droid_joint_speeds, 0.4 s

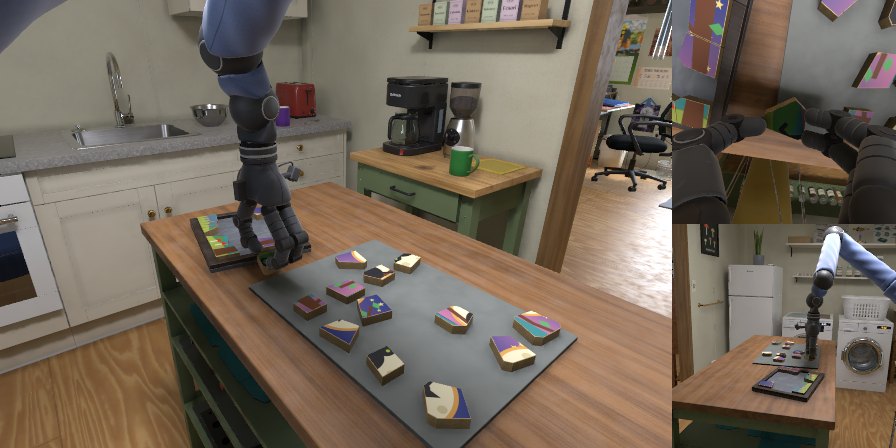R joints 130 16 -124 124 -53 20 -82, 588 -8 58, 1 -2 -100, 8 -100 2, 43, tips 0 -33 159, 15 33 161, -15 33 160. Torso joints 582. Base. Camera 259 -584 403, 60 70 -39, 76 -65 0

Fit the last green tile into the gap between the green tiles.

[-0.01, -0.39, 0.10, -0.24, 0.11, 0.10, -1.01, 0.81, 0.000, -0.002, 0.000, 0.000, 0.000, 0.000, 0.000, 0.000, 0.000, 0.000, 0.000, 0.000, 0.000]
